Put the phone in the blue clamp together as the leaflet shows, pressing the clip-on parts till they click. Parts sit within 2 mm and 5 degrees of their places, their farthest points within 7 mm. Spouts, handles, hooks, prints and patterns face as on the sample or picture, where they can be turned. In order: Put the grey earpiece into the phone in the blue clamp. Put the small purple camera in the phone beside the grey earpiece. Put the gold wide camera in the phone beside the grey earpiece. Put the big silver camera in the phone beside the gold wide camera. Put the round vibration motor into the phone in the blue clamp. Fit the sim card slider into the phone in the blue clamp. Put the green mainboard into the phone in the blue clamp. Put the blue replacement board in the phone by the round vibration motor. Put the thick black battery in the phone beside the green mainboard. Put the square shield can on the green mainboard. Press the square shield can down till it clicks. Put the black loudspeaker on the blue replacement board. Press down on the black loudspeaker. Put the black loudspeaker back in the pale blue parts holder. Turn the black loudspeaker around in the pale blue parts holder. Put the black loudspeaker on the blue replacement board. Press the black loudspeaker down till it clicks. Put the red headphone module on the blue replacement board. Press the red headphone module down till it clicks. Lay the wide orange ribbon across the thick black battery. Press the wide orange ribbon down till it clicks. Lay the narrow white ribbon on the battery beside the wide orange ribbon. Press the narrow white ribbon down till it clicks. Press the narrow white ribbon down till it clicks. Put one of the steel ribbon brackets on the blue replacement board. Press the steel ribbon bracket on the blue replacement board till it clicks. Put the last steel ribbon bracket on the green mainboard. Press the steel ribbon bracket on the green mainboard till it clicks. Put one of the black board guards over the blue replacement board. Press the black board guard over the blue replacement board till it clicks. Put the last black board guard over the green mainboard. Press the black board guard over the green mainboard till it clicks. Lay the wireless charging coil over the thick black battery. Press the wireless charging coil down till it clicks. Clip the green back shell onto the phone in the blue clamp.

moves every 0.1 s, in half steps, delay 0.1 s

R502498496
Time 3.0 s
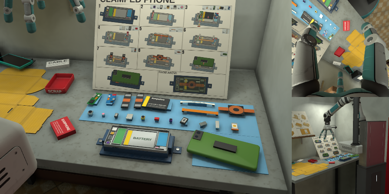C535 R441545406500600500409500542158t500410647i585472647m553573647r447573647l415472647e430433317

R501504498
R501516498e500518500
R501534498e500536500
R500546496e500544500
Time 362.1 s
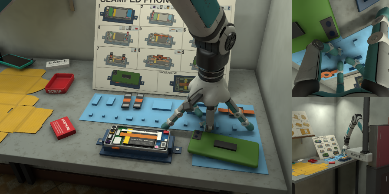C535 R535618391501600507506493600028t500478633i610464632m513518632r487518633l390464632e483489330

hold
R498496499
R498494499
hold
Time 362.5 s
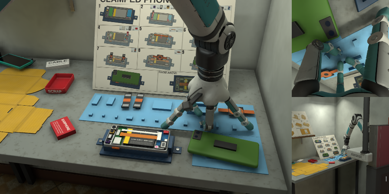C535 R534618392501600507506493600028t500478633i610464632m513518632r487518633l390464632e482488330

R501496498
hold
hold
hold
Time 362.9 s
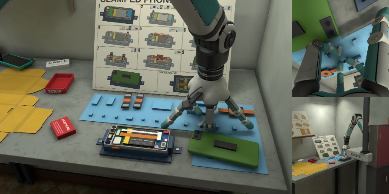C535 R535617392501600507506493600028t500478633i610464632m513518632r487518633l390464632e482488330

hold
R503498499503500499500
R504498500
R506498501504500500500
R507498504504500500500
R506498506503500499500
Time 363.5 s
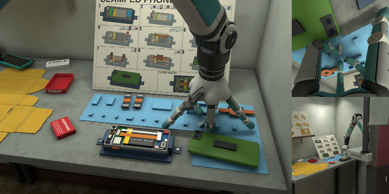C535 R536617392502600509506491599028t500478633i610464632m513518632r487518633l390464632e483488329

R502498505
R497498505
R497498505
R498498504
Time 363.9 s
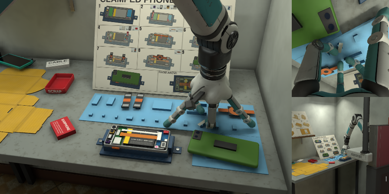C535 R536617394502600510506490599028t500478633i610464632m513518632r487518633l390464632e483489330

R496498503
R496498503
R498498504
hold
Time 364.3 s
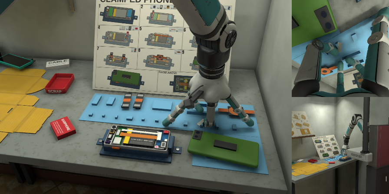C535 R536617395502600510506490599028t500478633i610464632m513518632r487518633l390464632e483489330

R498498499
hold
hold
hold
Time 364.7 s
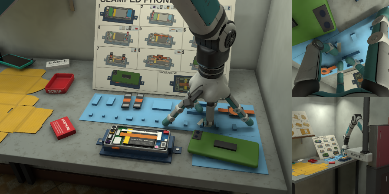C535 R536617395502600510506490599028t500478633i610464632m513518632r487518633l390464632e483489330

R502498496i502499498l497499497
R505498496t500504498m498497498r502497498l498499498
R506494494t500502500m499499500r501499500l497499497
R504486493t500502499m499498499r501498499
R499478493500502500500t500506496i499500501m497496497r503495497l500500499
